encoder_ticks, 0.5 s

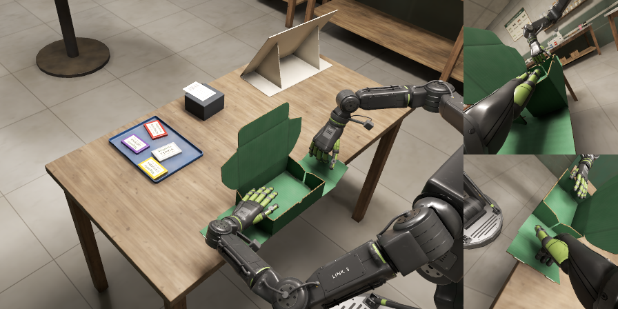R joints 74 39 -85 90 92 -68 -42, 477 -140 847, 0 -26 -97, 2 97 -26, 0, tips 65 95 80, 21 61 125, 5 59 125, -12 60 122, -33 84 109. L joints 33 47 -40 70 126 -71 -85, 465 223 807, -2 -52 -85, -22 84 -50, 29, tips 55 -105 73, 27 -143 97, 4 -153 102, -17 -145 97, -40 -123 85. Torso joints 401. Base. Camera -56 936 1921, 50 -53 -69, -70 -71 5
2894,2490,1084,3067,3094,1273,1576,0,65,95,80,21,61,125,5,59,125,-12,60,122,-33,84,109,2423,2587,1597,2846,3484,1235,1081,29,55,-105,73,27,-143,97,4,-153,102,-17,-145,97,-40,-123,85,401,0,0,2048

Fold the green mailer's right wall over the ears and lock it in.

2974,2403,1059,3055,3093,1207,1672,0,64,95,79,21,60,125,3,59,125,-12,60,122,-33,84,109,2414,2576,1595,2826,3483,1232,1059,31,56,-102,76,27,-143,97,4,-153,102,-17,-145,97,-40,-123,85,401,0,0,2048
